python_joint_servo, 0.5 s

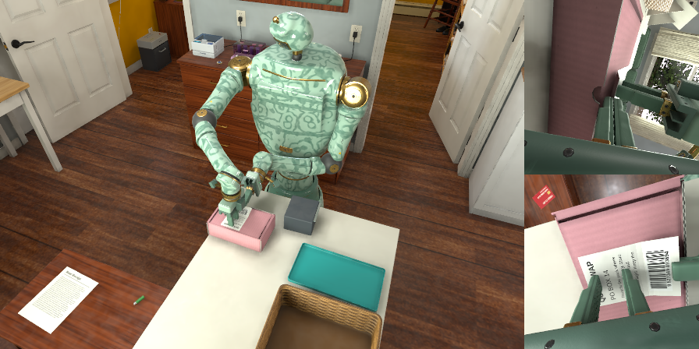R joints 84 7 -90 58 110 -98 -7, 570 -47 83, 1 0 -100, -100 2 -1, 28. L joints 19 -3 -58 96 -32 -80 -2, 487 -46 82, 95 0 -31, 31 0 95, 0. Torso joints 328. Base. Camera 1351 415 1088, -69 -30 -66, -40 92 -1
right.servo_j([1.474, 0.126, -1.576, 1.018, 1.913, -1.713, -0.124])
right.gripper.move(0.028)
left.servo_j([0.332, -0.050, -1.021, 1.667, -0.550, -1.391, -0.028])
left.gripper.move(0.000)
torso.move(0.328)
base.move(0.000, 0.000, 0.000)

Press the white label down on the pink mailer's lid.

right.servo_j([1.465, 0.116, -1.576, 0.994, 1.912, -1.710, -0.138])
left.servo_j([0.284, -0.030, -1.042, 1.780, -0.528, -1.462, -0.053])
left.gripper.move(0.029)
torso.move(0.327)
